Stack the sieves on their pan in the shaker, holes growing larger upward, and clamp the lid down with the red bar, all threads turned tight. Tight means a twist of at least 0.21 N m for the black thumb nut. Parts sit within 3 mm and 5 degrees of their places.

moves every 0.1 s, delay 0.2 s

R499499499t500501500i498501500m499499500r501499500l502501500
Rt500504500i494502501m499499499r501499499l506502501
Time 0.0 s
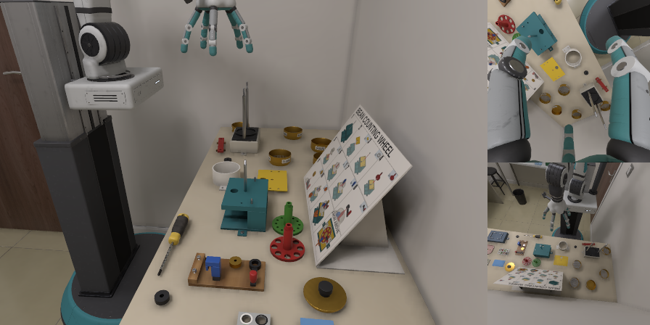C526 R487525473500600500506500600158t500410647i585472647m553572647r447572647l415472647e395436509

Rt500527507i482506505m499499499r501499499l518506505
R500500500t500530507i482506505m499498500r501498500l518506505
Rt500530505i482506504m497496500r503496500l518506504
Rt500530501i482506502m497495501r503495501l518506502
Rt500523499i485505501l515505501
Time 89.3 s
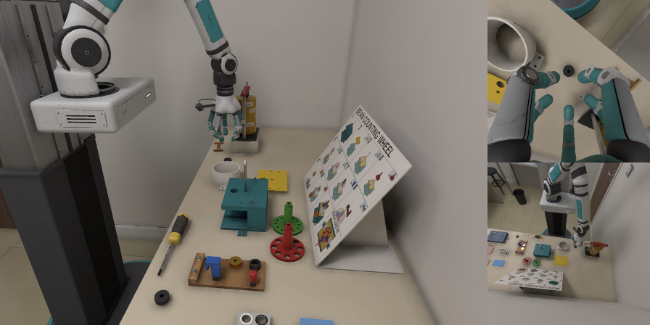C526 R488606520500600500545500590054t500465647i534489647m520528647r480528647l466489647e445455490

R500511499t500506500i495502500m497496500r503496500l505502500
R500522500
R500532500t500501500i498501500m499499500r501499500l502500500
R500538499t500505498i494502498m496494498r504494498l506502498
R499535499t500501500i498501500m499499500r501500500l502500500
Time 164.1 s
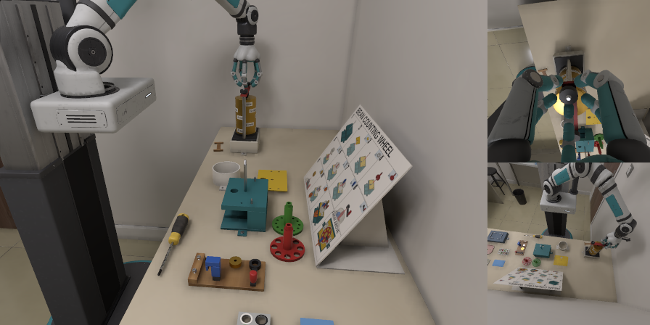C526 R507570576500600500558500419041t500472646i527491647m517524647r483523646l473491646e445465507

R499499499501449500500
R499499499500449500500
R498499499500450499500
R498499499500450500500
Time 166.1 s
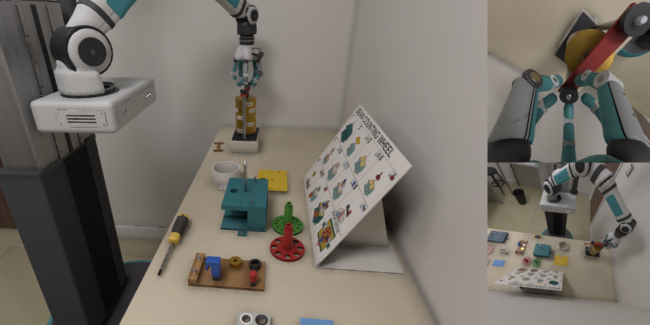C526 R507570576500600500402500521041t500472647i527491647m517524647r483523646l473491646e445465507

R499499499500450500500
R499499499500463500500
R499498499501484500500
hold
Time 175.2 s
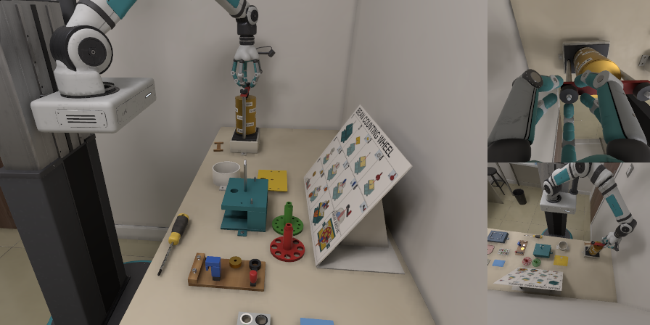C526 R507570576500600500412500453039t500473646i526492647m516522646r484522646l474492646e445465507

R499499499501501500500
R499499499501502500500t500504500i495501500m497496500r503496500l505501500
R499499498500503500500t500504500i495502500m497496500r502496500l505502500
R499499498500507500500t500502500i498501500m499498500r501498500l501501500
R499499499500524500500t500505498i492503496m496494496r504494496l508503496
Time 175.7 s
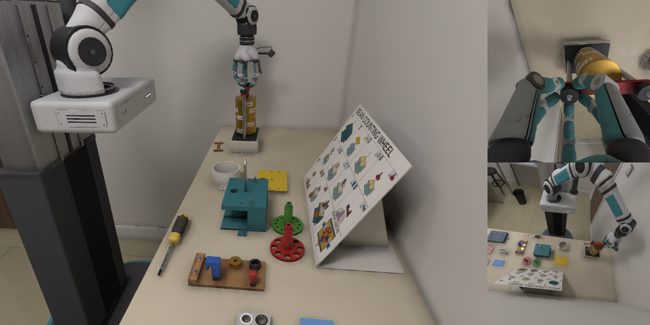C526 R507571576500600500410500456029t500478646i521493647m513518647r487518646l479493647e445465507

R498499499500542500500t500510494i484506490m491487491r509487491l516505490
R498499499500549500500t500514492i480507487m487483487r512483488l522506487
R499498499500550500500t500515491i477508485m485482486r513481486l524507485
R499497499500550500500t500517490i475508483m483480483r515479484l526509482
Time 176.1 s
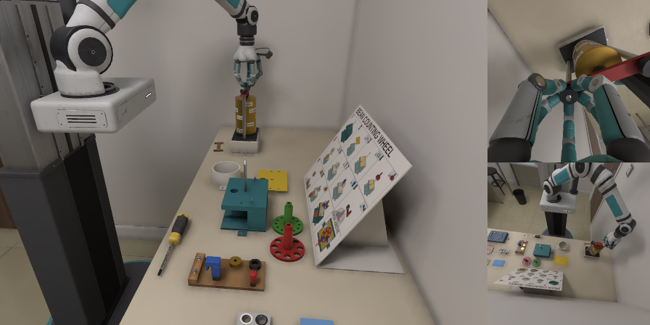C526 R507571576500600500402500518023t500481645i518494645m513515645r489516645l481494645e445465507

R499497499500550500500i474508482m482479483r515478483l526509482
R499497499500550500500t500517490l526510482
R499497499500550500500m482480483
R499497499500550500500
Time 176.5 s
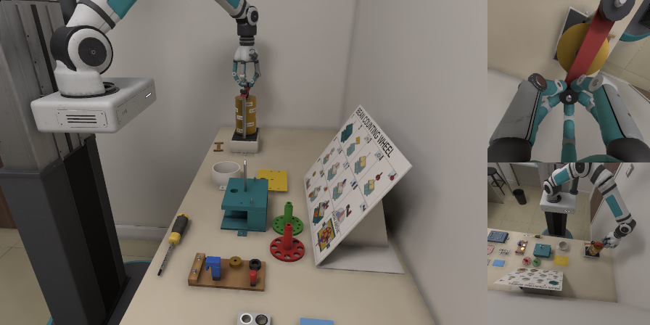C526 R507571576500600500434500575022t500481645i518494645m513514645r489516645l482494645e445465507

R499497499500550500500
R499497499500550500500
R499497499500550500500
R499497499500551500500
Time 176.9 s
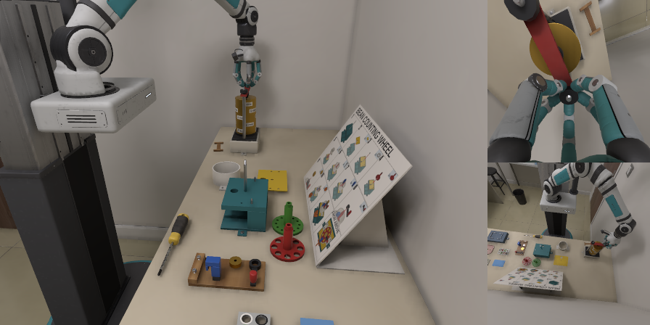C526 R507571576500600500505500600022t500481645i518494645m513514645r489516645l482494645e445465507

R499497499500551500500
R499497499500550500500m481481483r514479484
R499497499500550500500
R499497499500550499500
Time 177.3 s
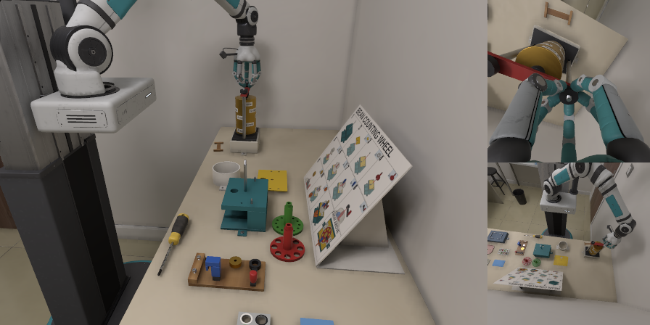C526 R507571576500600500573500568022t500481645i518494645m513514645r489516645l482494645e445465507

R499497499500550499500
R499497499501550500500
R499497499501550500500
R499497499500550500500
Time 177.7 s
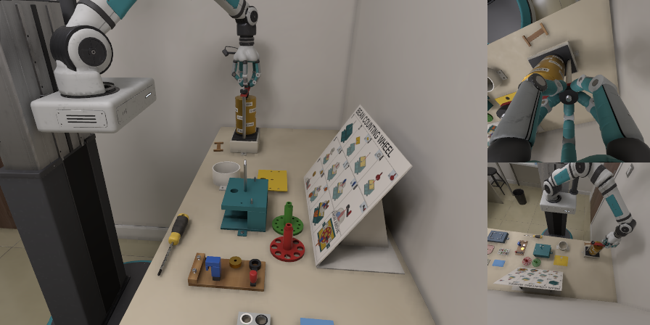C526 R507571576500600500600500498022t500481645i518494645m513515645r489516645l482494645e445465507

R499497499500550500500
R499497499500550500500
R499496499500551500500
R499496499500551499500i475507483m481482483l525511483
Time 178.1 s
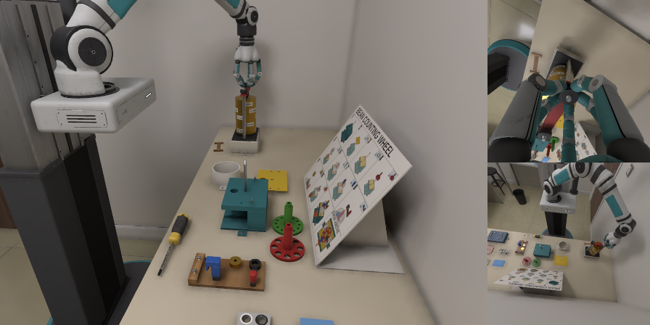C526 R507571576500600500570500429022t500481645i518494645m513515645r489516645l482494645e445465507

R499497499500550499500
R499496499501550500500
R499496499501550500500
R499496499500550500500
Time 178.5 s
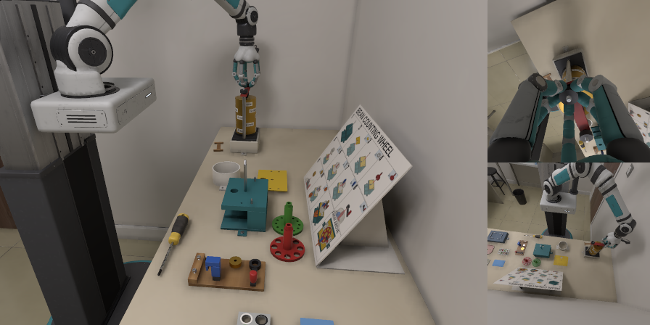C526 R507571576500600500491500400022t500481645i518494645m512515645r489516645l481494645e445465507

R499496499500537500500
R499496499500516499500
Rt500513492i479506487m483485487r512482487l521510486
R498496499500500500500t500515491i477506485m482483485r514480485l524511484
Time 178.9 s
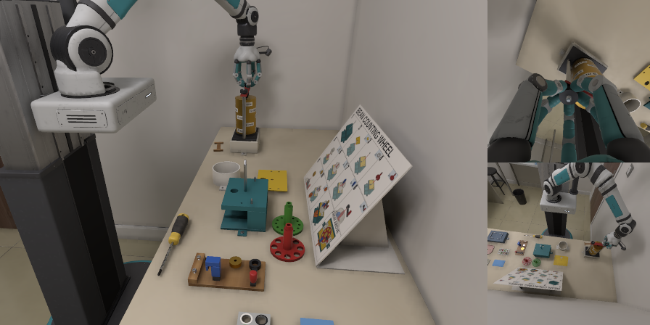C526 R507571576500600500450500413022t500481645i518494645m512515645r489516645l481494645e445465507

Rm483482485
Rt500508496i488503494m491491494r507490494l512505494
Rt500499500i499500500m499500500r500499500l501500500
R499497499500499500500i501500500m500501500r499500500l499500500
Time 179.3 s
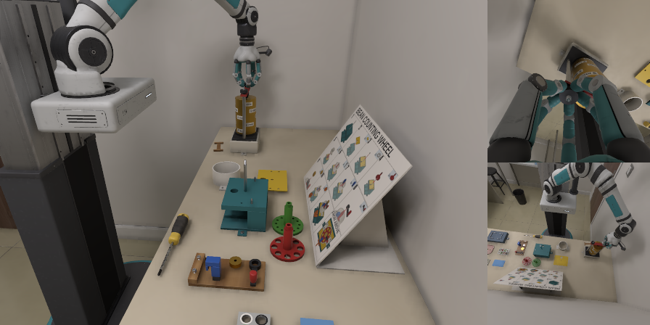C526 R507571576500600500450500413023t500481645i518494646m513515646r489516645l481494646e445465507

Rr500500499
R499498499500499500500t500500499i500500499m500500499r500500499l500500499
Rt500499499i501500499m500501499r500501499l499500499
R498498498500498500500t500496499i504498499m502503499r498503499l496499499
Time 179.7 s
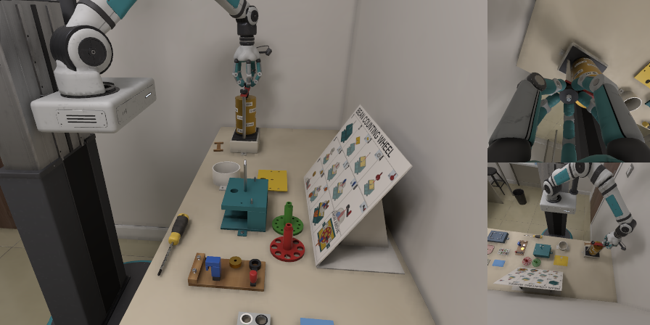C526 R507571576500600500451500413027t500479645i520494646m514517646r488518645l479493646e445465507

R498498498500496500500t500496500m502503499r497504499
R499499499500484500500i503499500m502503500r498503500l497499500
R499499499500465500500t500497501i503499501m501503501r498502501l497499501
R499499499500453500500t500497502i503499501r498502502
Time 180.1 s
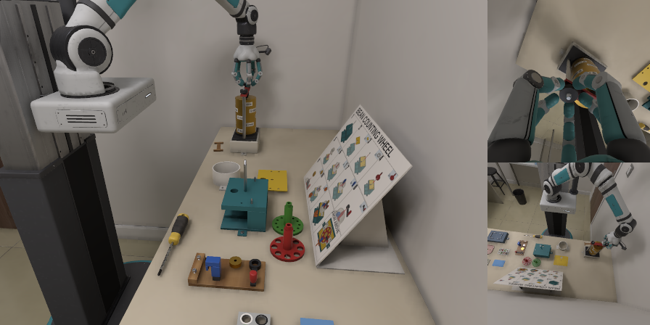C526 R507570576500600500469500405035t500475645i524492645m516520645r485521644l476492645e445465507

R499499499500450500500i503499501m501502501l498499501
R499499499500450500500t500498501m501502501
R499499499501450500500
R499499499501450500500
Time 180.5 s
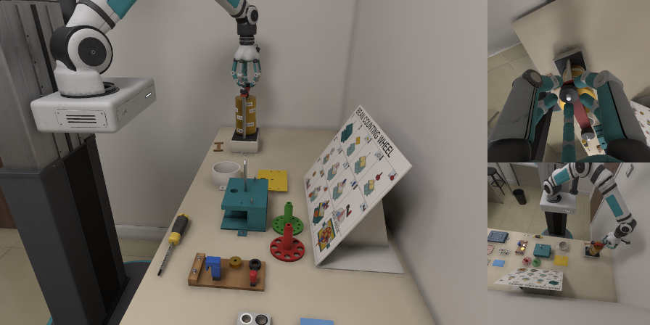C526 R507571576500600500543500410040t500472646i526491646m517522646r484522646l474492646e445465507

R499498499500450500500l499500500
R499498499500450500500
R499499499500449500500
R499499498500449500500
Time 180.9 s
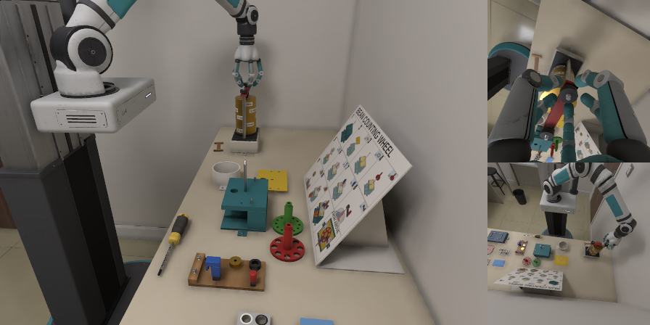C526 R507570576500600500590500457040t500472646i527491646m517523646r484522646l473491646e445465507

R498499499500450500500
R499499499500450500500
R499499499500450500500
R499498499500450500500
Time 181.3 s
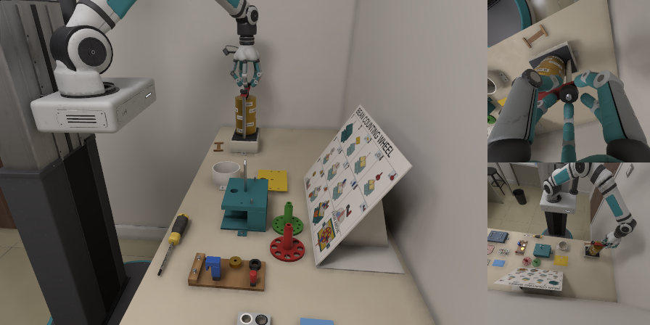C526 R507571576500600500594500533040t500472646i527491646m517523646r484522646l473491646e445465507

R499498499500450500500
R499499499500450500500
R499499499500450500500
R499498499501450500500
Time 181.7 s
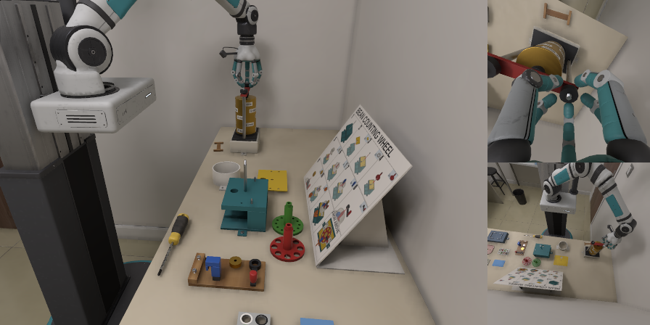C526 R507571576500600500536500593040t500472646i527491646m517523646r484522646l473491646e445465507

R498498499501450500500
R498499499500450499500
R499499499500450499500
R499499499500449500500
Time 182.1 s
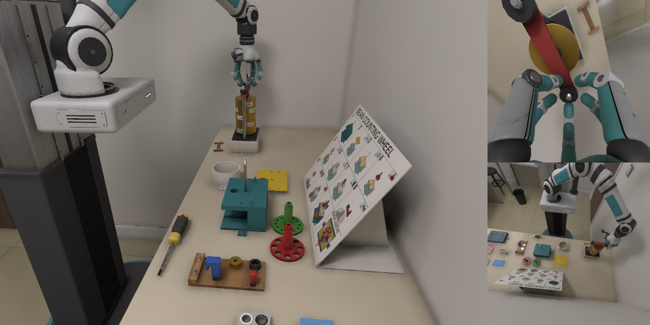C526 R507570576500600500470500595040t500472646i527491646m517523646r484522646l473491646e445465507

R499499499500449500500
R499499499500450500500
R499499499500450500500
R499499499500450499500
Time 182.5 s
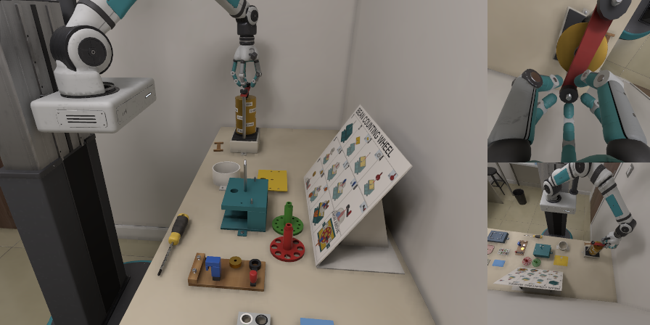C526 R507570576500600500412500547040t500472646i527491646m517523646r484522646l473491646e445465507

R499498499500450499500
R498498499500450500500
R498499499500456500500
R499499499500475500500
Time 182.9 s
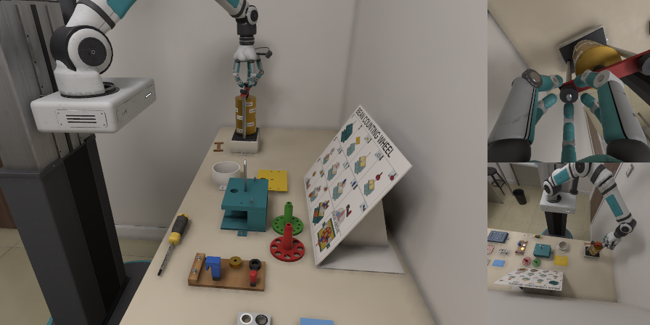C526 R507570576500600500404500472040t500472646i527491646m517523646r484522646l473491646e445465507

hold
hold
hold
R499499499500501500500t500504500i497501500m498497500r502497500l504501500
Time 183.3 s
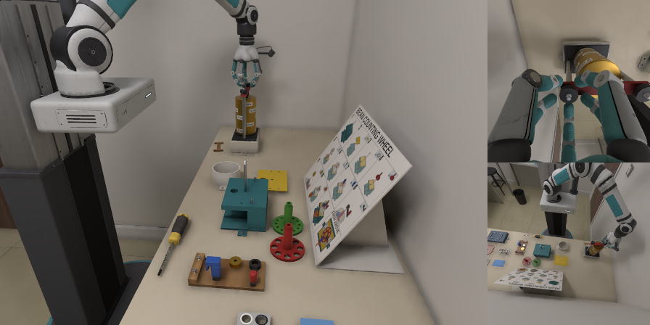C526 R507570576500600500412500452040t500472646i527491646m517523646r484522646l473491646e445465507

R499499499500502500500m497496500
Rt500504500i496501500r503496500l504501500
R499498499500503500500t500504500i496501500m497496500r503496500l505501500
R499498499500507500500t500504500i496501500m497496500l504501500
R499499499501524499500t500504500i496502500r502497500l504501500
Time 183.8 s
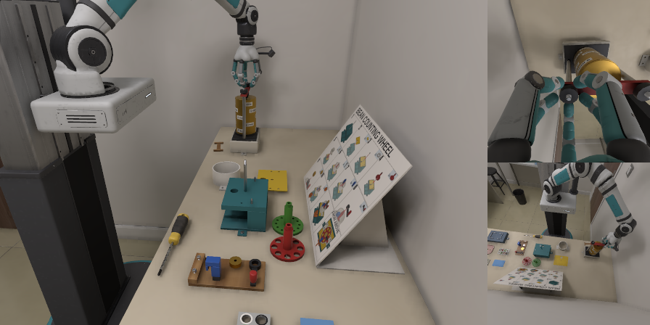C526 R507570576500600500411500455031t500476646i523492646m514519647r486519646l477493646e445465507

R499499499501542499500t500501499i499501499m498498499r501498499l502501499
R498498499500550500500t500506497i492503496m493492495r506492495l510503495
R498499499500551501500t500511494i484505491m488486490r511485490l517506490
R499499499500551500500t500515492i480506488m485483486r513482487l521507487
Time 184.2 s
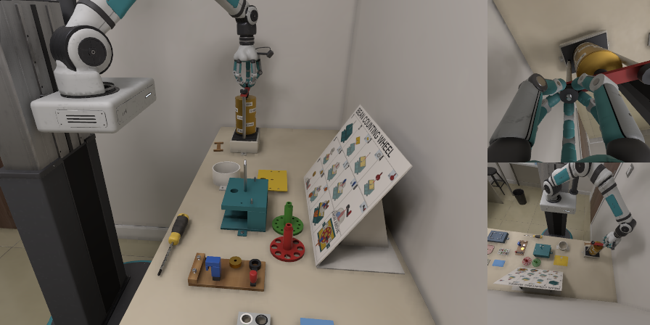C526 R507570576500600500400500507026t500479646i520493645m514516647r488517646l480493646e445465507

R499498499500551500500t500515492i480507488m484483486r513482487l521508487
R499498499500551500500i481506488l521507487
R499498499500551500500t500514492r512482487
R499498499500551500500l520507487
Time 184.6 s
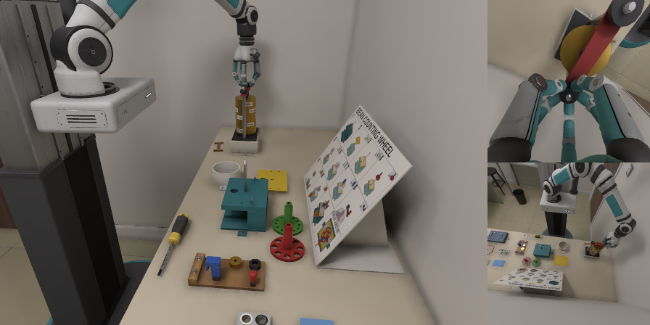C526 R507571576500600500427500569023t500481645i518494645m513514646r489516645l482493645e445465507

R499498499500551500500m485484487
R499497499500551500500
R499497499500550500500
R499497499501550500500
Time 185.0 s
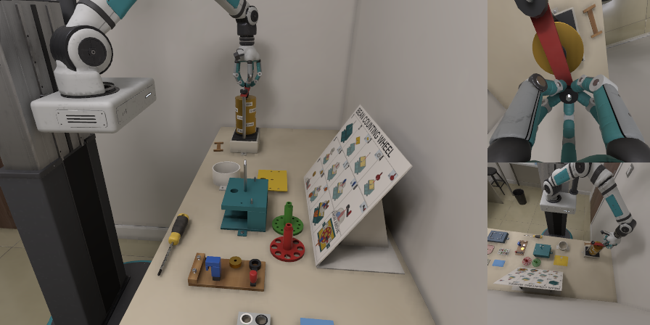C526 R507571576500600500507500600023t500481645i518494645m513515646r489516645l482493645e445465507

R499497499501551499500
R499497499500551500500
R499497499500551500500
R499497499500551500500
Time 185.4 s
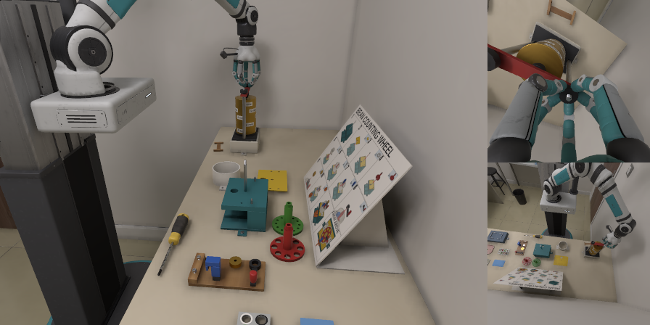C526 R507571576500600500575500566023t500481645i518494645m513515646r489516645l482493645e445465507

R499497499500551500500i481505489m484485487l519508488
R499497499500551500500
R499497499500551500500
R499497499501549499500
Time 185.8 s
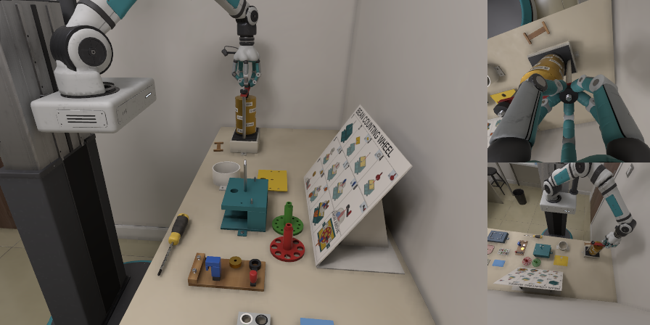C526 R507571576500600500600500494023t500481645i518494645m513515646r489516645l482494645e445465507

R499497499501538499500t500509495i488503493m487491492r508488492l513506492
R499497499500527500500
R499497499500522500500t500511494i486504492m485489490r508485491l516505491
R499497499500521500500t500513493i483506490m482487488r509482489l519505489
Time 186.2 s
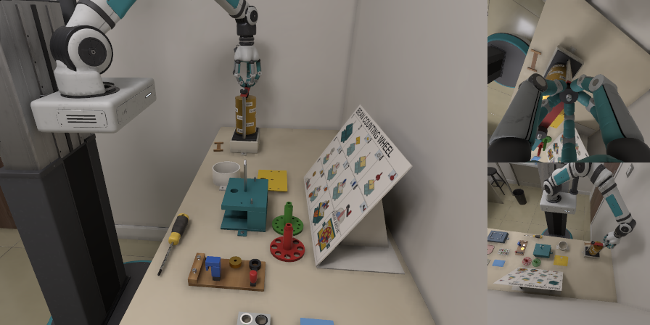C526 R507571576500600500580500439023t500481645i518493645m514514646r490517645l481495645e445465507

R499497499500520500500t500515491i481507487m480485485r510480486l522505487
R499497499500520500500i481508487r510479486l521504487
R499497499500521500500i481508488m479486486
R499497499500521500500i481509488l522503487
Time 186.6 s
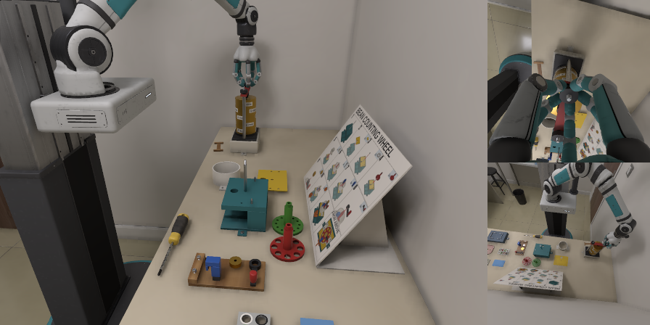C526 R507571576500600500561500420023t500481645i518492644m515514646r491517645l482496645e445465507

R499497498500516499500t500516491m477486485r508477486l523502487
R499497498500510499500i482512488r507476485l524500486
R498497498500507500500i484514488m477487485l525498486
R498497499500507500500m477488486r506475486l525497486
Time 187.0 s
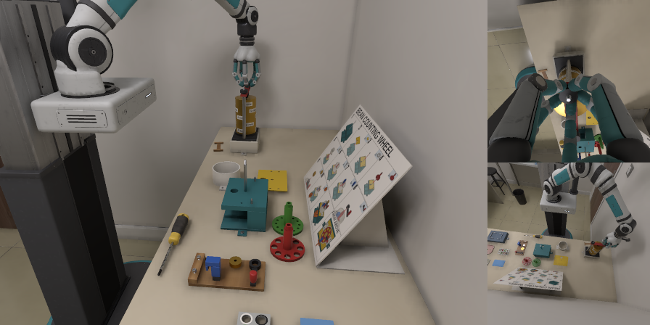C526 R507571576500600500538500408023t500481645i516490644m515513645r492518645l481497645e445465507

R498497499500508500500i485516488m477489486r504475486
R498497499501509500500l525496486
R498497499501514500500i486517488m479488486r503475486l525495486
R498497499500519500500
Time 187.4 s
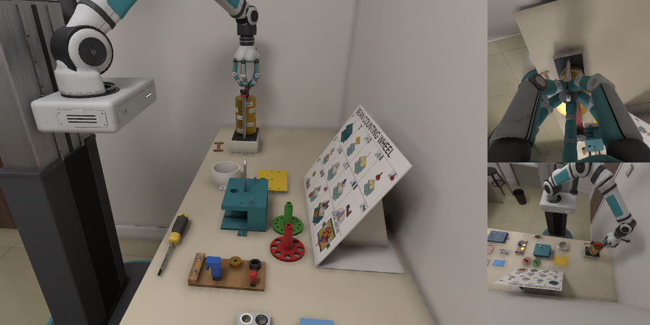C526 R507571576500600500528500404022t500481645i516490644m512514645r492518645l481497645e445465507

R498497499500521500500i486518488r502474486l525494486
R498497499500520500500t501515491i487519488m480488487r501474486l525493486
R498497499500516500500
R498497499500511500500i487521488r500473486l525492486
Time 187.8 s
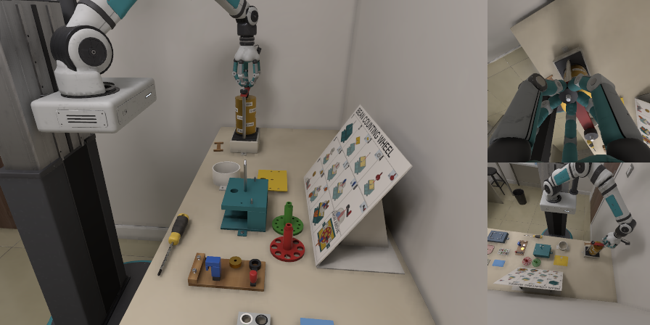C526 R507571576500600500503500400022t500481645i516490644m512514645r493518645l481497645e445465507

R498497499500509500500
R499499499500497500500t501515491i487523487r499472485l526492485
hold
hold
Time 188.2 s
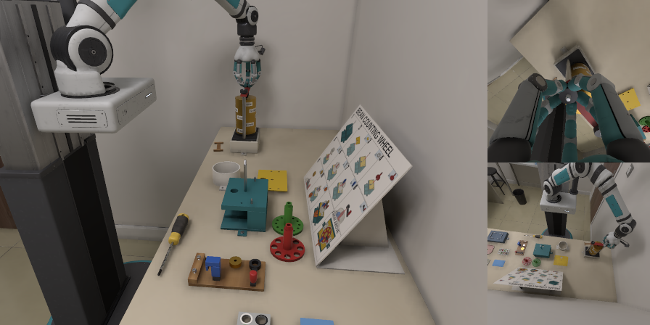C526 R507571576500600500491500400022t500481645i516490644m512514645r492518645l481496645e445465507

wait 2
Rt500508496i492510494m491493494r501485493l513500494
R498498499t500499500i499500500m500499500r500499500l500501500
Ri501500500m500501500r499500500l499500500
Rr499500500
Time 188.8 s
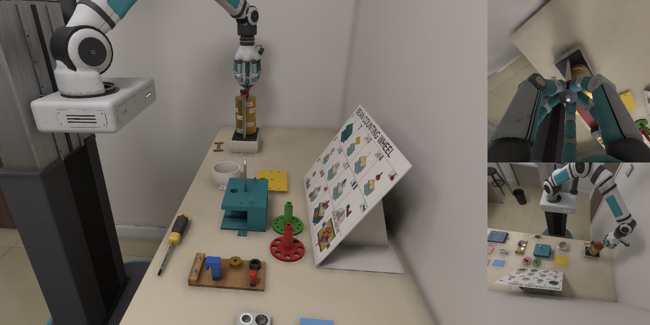C526 R507571576500600500496500400024t500480645i517491645m512515646r492518645l480494646e445465507

Rt500500499i501501499m499501499
Rt500499500r498500500l500499500
Rt500495500i505500500m502504500r495503500l495497500
Rt500489501i511500501m506510500r490507500l490495500
Rt500487501i516498502m508513501r488510501l487495501
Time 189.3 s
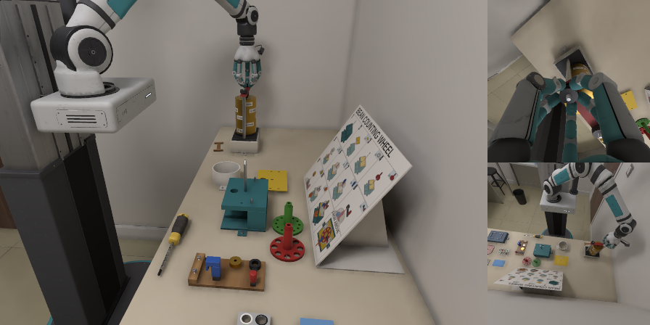C526 R507571576500600500495500400027t500478645i519490644m513516645r491520646l479494646e445465507

Rt500487501i515497502m508512501r490510501l487496501
Rt500488501i513497501m508511501r492510501l488497501
Rt500490500i510497500m506509500r493508500l490497500
R499499499i507498500
